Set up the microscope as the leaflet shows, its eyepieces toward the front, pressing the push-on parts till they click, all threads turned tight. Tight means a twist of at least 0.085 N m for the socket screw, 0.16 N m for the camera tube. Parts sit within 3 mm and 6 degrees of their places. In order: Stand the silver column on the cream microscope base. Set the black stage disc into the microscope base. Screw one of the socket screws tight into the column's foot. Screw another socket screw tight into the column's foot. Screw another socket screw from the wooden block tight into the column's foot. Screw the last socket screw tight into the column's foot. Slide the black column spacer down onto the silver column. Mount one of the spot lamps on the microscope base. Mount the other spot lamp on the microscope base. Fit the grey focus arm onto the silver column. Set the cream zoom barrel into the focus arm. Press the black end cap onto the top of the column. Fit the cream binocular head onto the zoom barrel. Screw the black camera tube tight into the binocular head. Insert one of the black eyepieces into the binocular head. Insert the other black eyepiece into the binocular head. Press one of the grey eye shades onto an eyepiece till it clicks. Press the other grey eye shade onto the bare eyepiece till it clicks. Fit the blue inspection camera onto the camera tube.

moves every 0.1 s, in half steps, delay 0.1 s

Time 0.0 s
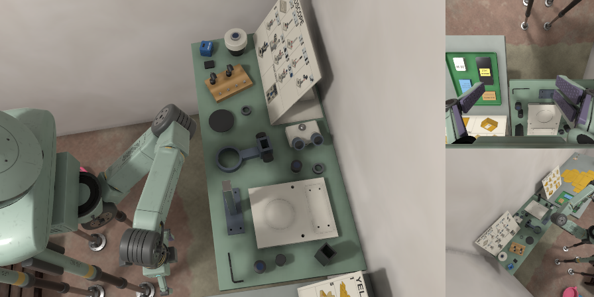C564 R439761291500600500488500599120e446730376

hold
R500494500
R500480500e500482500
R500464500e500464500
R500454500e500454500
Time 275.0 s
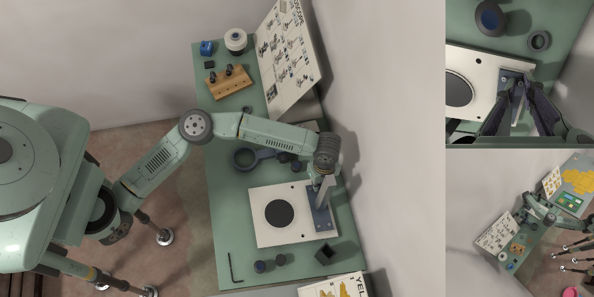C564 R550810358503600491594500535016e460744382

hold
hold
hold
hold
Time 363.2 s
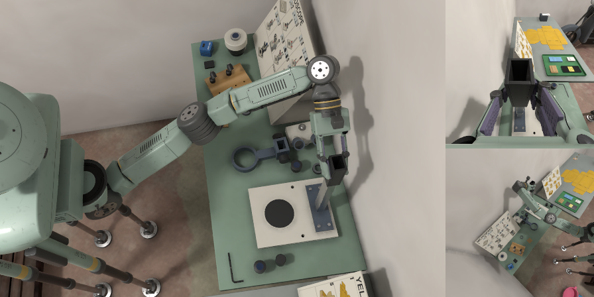C564 R548735343510558419401500488034e461739383

R498512500
R500510500
R500508500
hold
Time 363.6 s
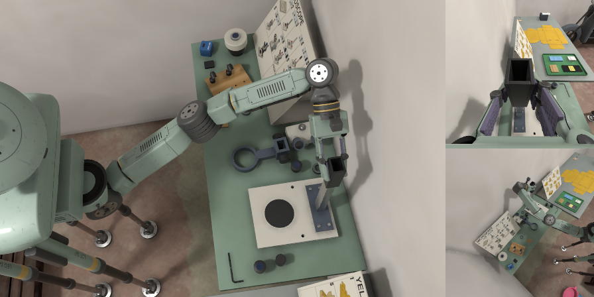C564 R548737343510557419401500488034e461741385

hold
R500498500
hold
hold
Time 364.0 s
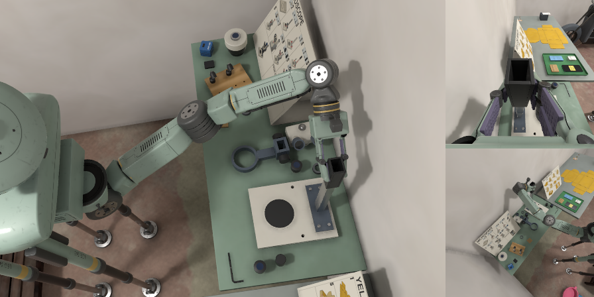C564 R548737343510557419401500488034e461741385

R500506500
R500516500
R500530500
R500544500
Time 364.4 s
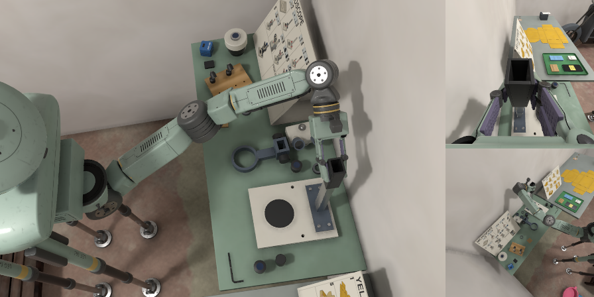C564 R548741343510558419401500488034e460744387

R500560502
R500572502
R500580500
R498584500
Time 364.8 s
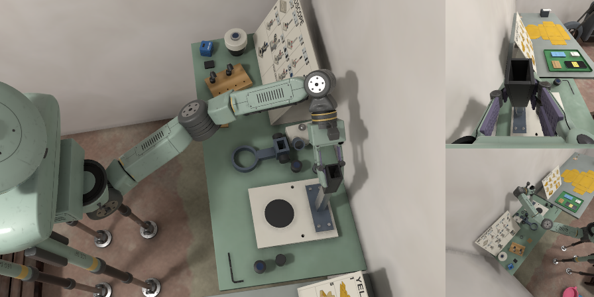C564 R548752343510558419401500488034e458754393

R498584500
R500584500
R500586500
R500586500
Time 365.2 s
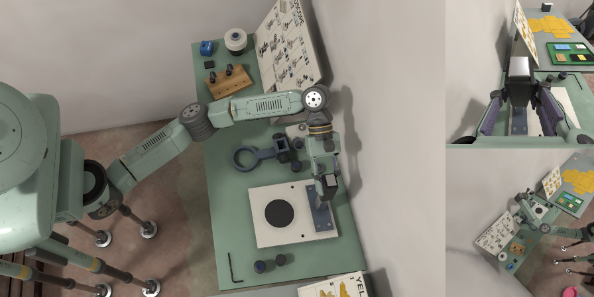C564 R548770343510557419401500487034e456765397

R498586500
R498582500
R500578500
R500570500500500500500
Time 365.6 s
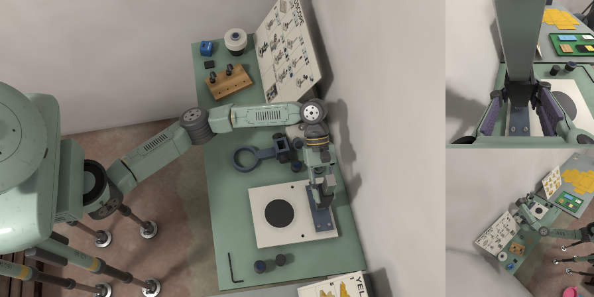C564 R548788343511557419401500487034e454775399

R500554500
R500538500
R500522500
R500516500
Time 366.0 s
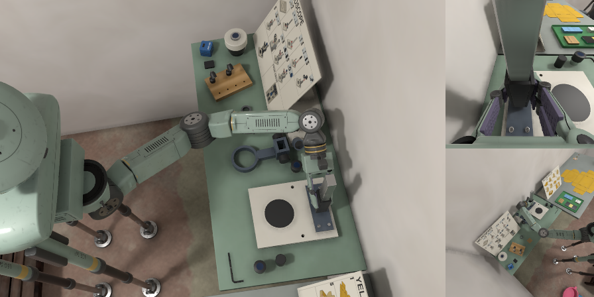C564 R548798343511557419401500487034e453780399

hold
hold
R500502500500500500513
hold
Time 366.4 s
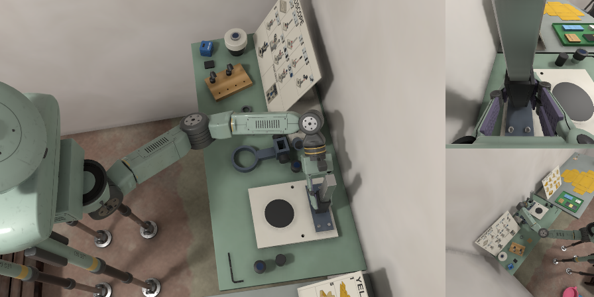C564 R548799343511557419401500487034e453780399

hold
hold
hold
hold
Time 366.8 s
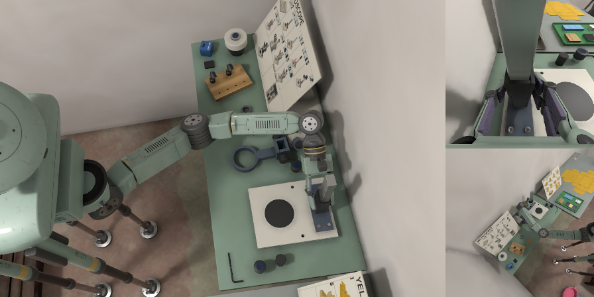C564 R548799343511557419401500487047e453781399

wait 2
R498492512
R495482526
R494468544
R492462554
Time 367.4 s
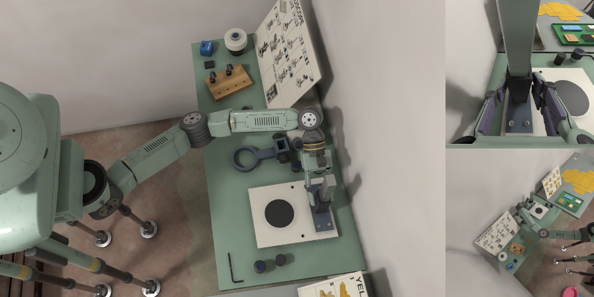C564 R547795349511557419401500487047e452779400

R490462560502494502500
R488470554504486502500
R484476551506476502500
R480484547508468502500
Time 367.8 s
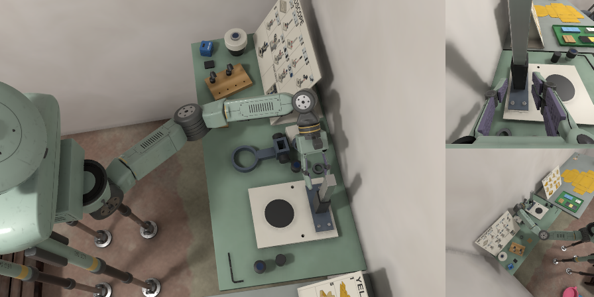C564 R545789359518559422402500478047e446776407

R476490545510464504500
R476494545510462504500
R476496547508462504500
R476496547508464504500
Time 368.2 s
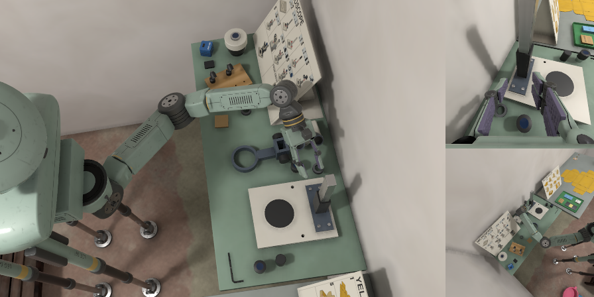C564 R539788370538566435413500450047e432776418

R474498547508464506500
R474496547508462508500e441472534
R476498547508462508500
R476498547506464508500
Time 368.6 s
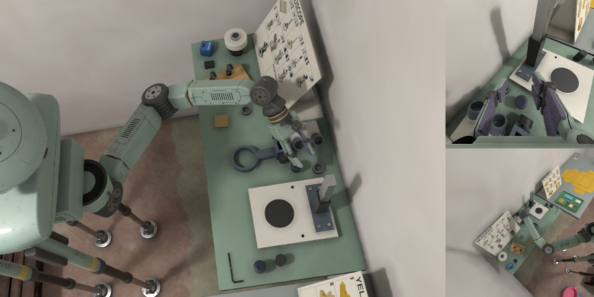C564 R534787379550571451430500429047e420771425

R474500549506464508500
R474498549506462508500
R476498547506462508500
R476498547506464510500
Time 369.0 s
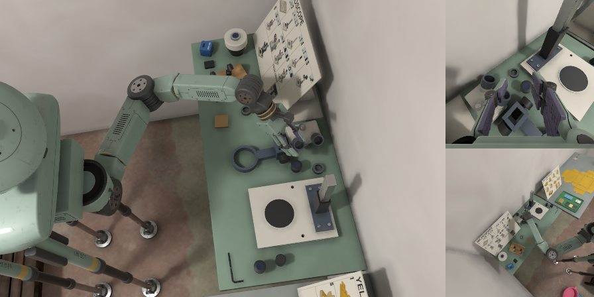C564 R529787388557575466448500414047e410766429

R474500547504464510500
R474500545504462510500
R474498547504462510500
R474498547502462512500
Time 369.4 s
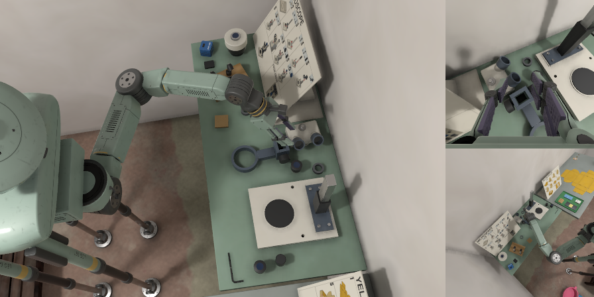C564 R524787398558580484473500404047e403758430

R474500547500464512500
R474500547500462510500
R472500547502462510500
R472500545500462512500
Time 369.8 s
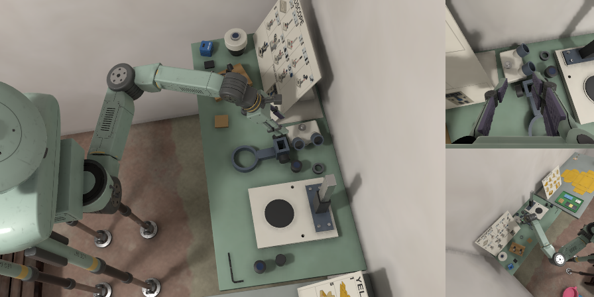C564 R518787409553585502503500400047e399751430

R474500547500464512500
R474500547498462510500
R474500547498462510500
R472500547496462510500
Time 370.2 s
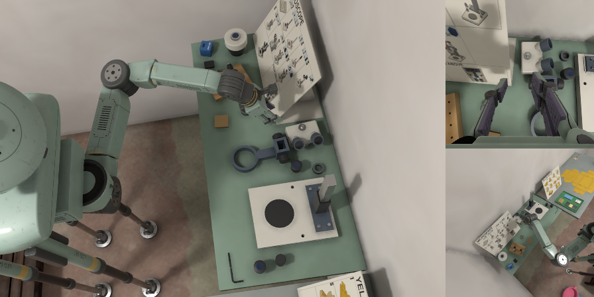C564 R513787417546588512526500403047e397746430

R472500547496462510500
R474500545496462510500
R474500545496462510500
R474500545494464510500
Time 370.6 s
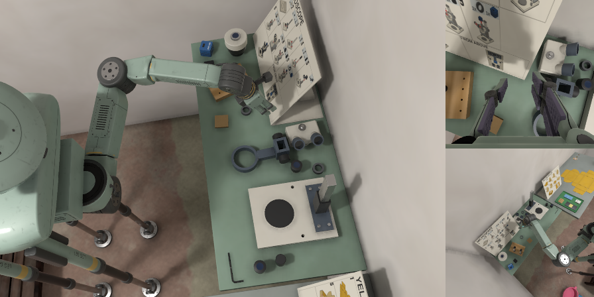C564 R507787427535591521552500414047e397742429

R472500545494464508500
R474500545494464508500
R472502545494462508500
R473502543492462508500
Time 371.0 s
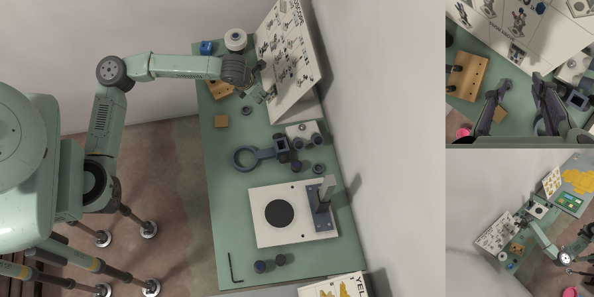C564 R501787437522594524575500433047e397739428

R474500545492462506500
R474500545492464506500
R472500545492464506500
R472500545492462504500
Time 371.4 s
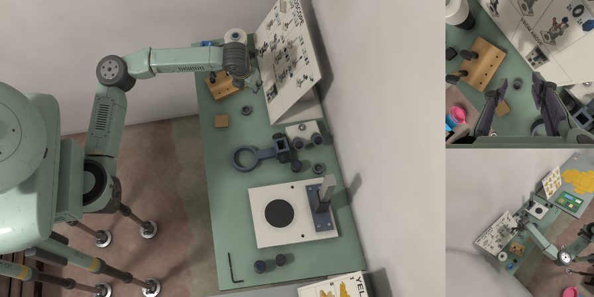C564 R496787445513596523588500452047e398738428

R474502545490462504500
R474502545490462504500
R473502543490462504500
R473500543490464502500
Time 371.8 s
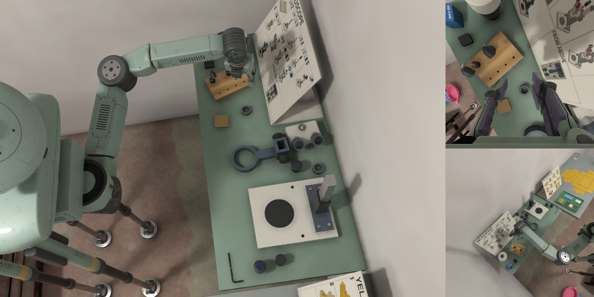C564 R489787455503598518598500481047e399738428

R474502545490462500500
R474502545492462500500
R474502545490462500500
R474502545490462500500
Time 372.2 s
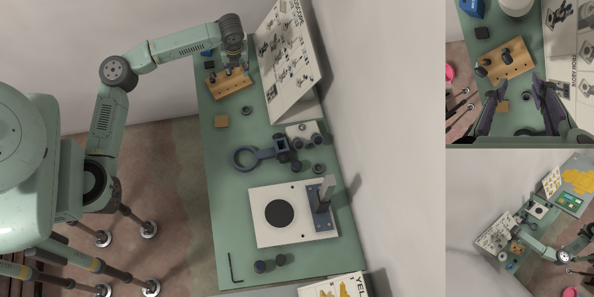C564 R485787464500599512600499505047e400739428

R474502545490464500500
R473502543492464498500
R473504541492464496500
R475506543492464496500
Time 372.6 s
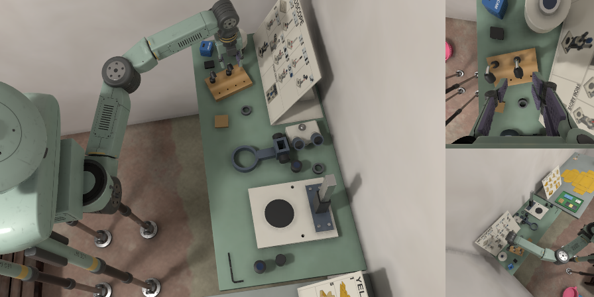C564 R478788474499600504594499534047e401741428

R479506537492468498500
R487506524494478498500
R492502512498488498500
R496500506500496500500
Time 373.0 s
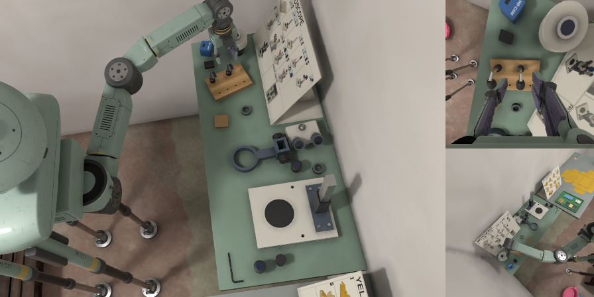C564 R476789478500600500588500547047e402743428

hold
hold
R500512500
R502528502500502500500
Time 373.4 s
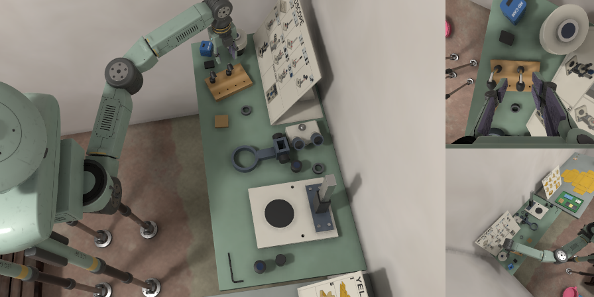C564 R476790478500600500589500546047e402743428

R502548502500504500500
R504560502500504500500
R502566502
R502566500500502500500
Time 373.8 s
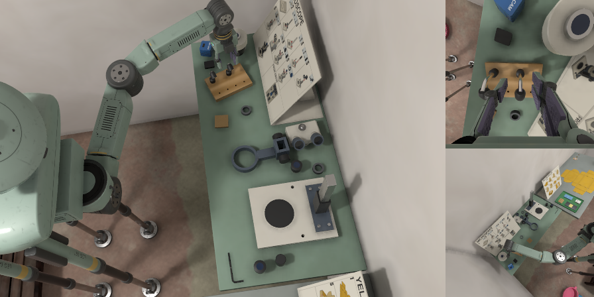C564 R476803479500600500589501545047e401748429

R500558500
R500550500
R500536500
R500522500
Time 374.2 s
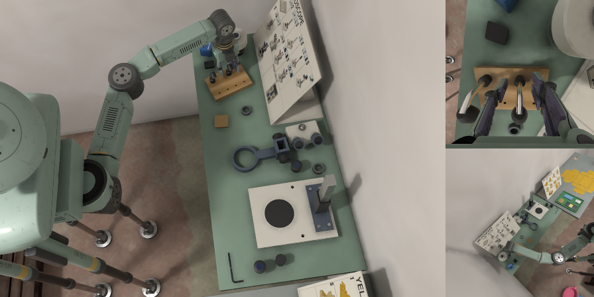C564 R476812479500600500590500544047e400753430

R498510500
hold
hold
R500500500500500500463
hold
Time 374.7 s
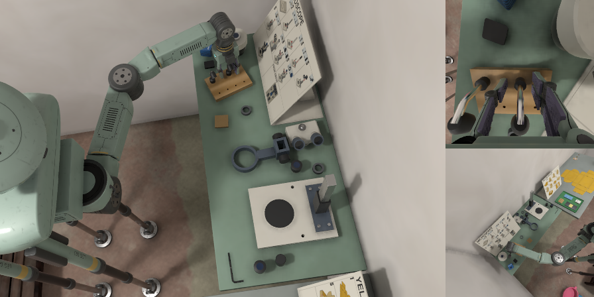C564 R476813479500600500590500544046e400754431

hold
hold
hold
hold
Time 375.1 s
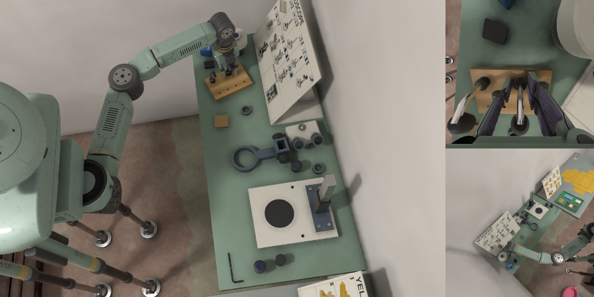C564 R476813479500600500590500544021e400754431

hold
hold
hold
hold
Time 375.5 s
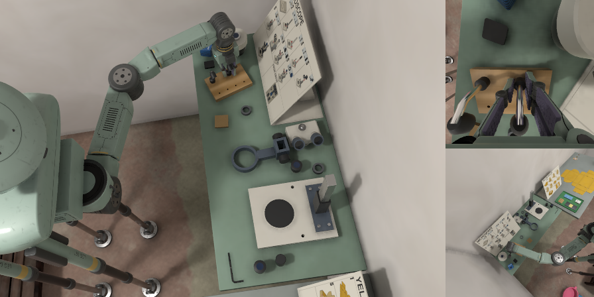C564 R476813479500600500590500544020e400754431

hold
hold
R500488500
R500474500
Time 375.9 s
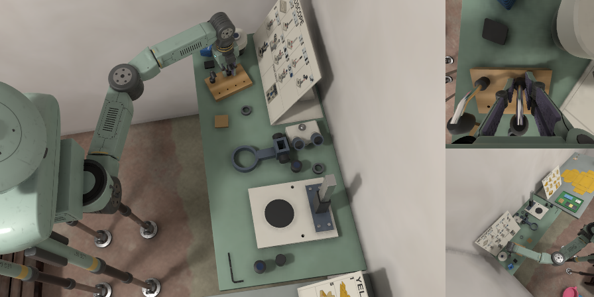C564 R476812479500600500590500544020e400754430

R502456498500502500500
R506446490500504500500
R515436467500510500500e502474496
R524436443500518500500
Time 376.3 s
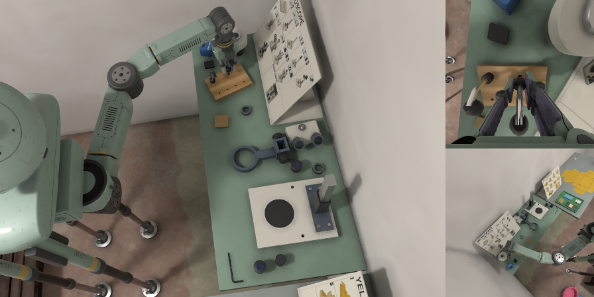C564 R477804478500600500591500542020e400749430

R533446423500522500500
R539460411500524502500
R543472402498524502500
R545478400498524500500
